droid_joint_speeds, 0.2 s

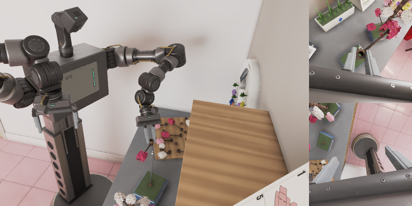R joints 155 41 -118 130 -74 47 -150, 362 -283 540, 0 0 -100, -60 -80 0, 110. L joints 103 26 -108 126 -50 -34 -35, 527 59 331, 53 -40 -74, -60 -80 0, 20. Torso joints 830. Base. Camera 1014 -626 1086, -48 69 -54, 80 60 5

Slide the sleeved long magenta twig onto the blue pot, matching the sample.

[-0.01, 0.00, -0.01, -0.01, 0.00, 0.00, -0.01, 0.00, -0.10, -0.12, 0.04, -0.34, 0.09, 0.10, -0.21, 0.83, 0.000, 0.000, 0.000, 0.00]
